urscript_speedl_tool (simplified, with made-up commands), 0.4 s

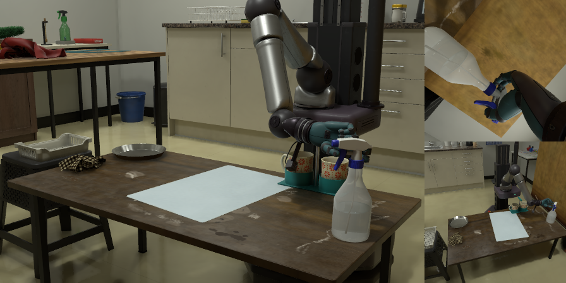R 312 292 1148, 8 2 -100, 99 11 8, 52, tips 16 13 125, 24 83 126, 6 76 126, -10 43 56, -22 42 51. Base. Camera 916, 0 22 97, 100 0 0

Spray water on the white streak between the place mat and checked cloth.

speedl(in_tool([0.000, 0.000, 0.000, 0.00, 0.00, 0.00]), a=5)
rq_move(100)
set_thumb([0.005, -0.054, 0.005])
set_index([0.000, 0.029, 0.001])
set_middle([0.004, 0.037, 0.007])
set_ring([0.000, 0.000, 0.000])
set_little([0.000, 0.000, 0.000])
set_base([0.000, 0.000, 0.000])
